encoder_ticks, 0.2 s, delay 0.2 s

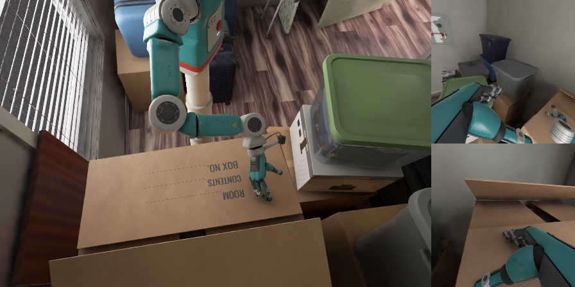R joints 41 60 -61 98 3 -76 159, 407 -324 1355, 78 -4 -62, -3 -100 2, 63, tips 10 -8 81, 14 69 82, 3 70 83, -8 70 80, -19 69 68. L joints 120 38 -68 142 76 -85 156, 242 -16 1628, 27 -80 -54, -92 -37 9, 63, tips 10 8 81, 14 -69 82, 3 -70 83, -8 -70 80, -19 -69 68. Torso joints 816. Camera 356 -573 1990, -19 40 -90, 89 45 1
2516,2733,1357,3167,2078,1178,3856,63,10,-8,81,14,69,82,3,70,83,-8,70,80,-19,69,68,3415,2483,1272,3667,2913,1081,3827,63,10,8,81,14,-69,82,3,-70,83,-8,-70,80,-19,-69,68,816

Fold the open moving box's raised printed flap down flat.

2504,2710,1351,3127,2055,1193,3869,63,10,-8,81,14,69,82,3,70,83,-8,70,80,-19,69,68,3415,2483,1271,3667,2913,1082,3827,63,10,8,81,14,-69,82,3,-70,83,-8,-70,80,-19,-69,68,816
